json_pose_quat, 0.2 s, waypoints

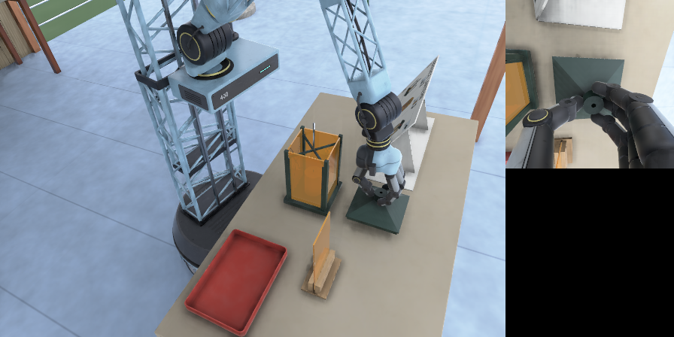R 707 13 107, 12 4 -99, 96 24 13, 30, tips 0 -22 175, 30 12 175, 0 31 180, -30 13 175. Camera 993 -726 927, -54 49 -68, 74 67 -10
{"arm": {"position": [0.707, 0.013, 0.107], "rotation": [0.037, 0.615, 0.786, 0.052], "gripper": 0.030, "thumb": [0.000, -0.022, 0.175], "index": [0.030, 0.012, 0.175], "middle": [0.000, 0.031, 0.180], "ring": [-0.030, 0.013, 0.175]}}

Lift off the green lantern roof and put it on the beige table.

{"arm": {"position": [0.705, 0.013, 0.083], "rotation": [0.041, 0.614, 0.786, 0.056], "gripper": 0.015, "thumb": [0.000, -0.007, 0.170], "middle": [0.000, 0.006, 0.172]}}
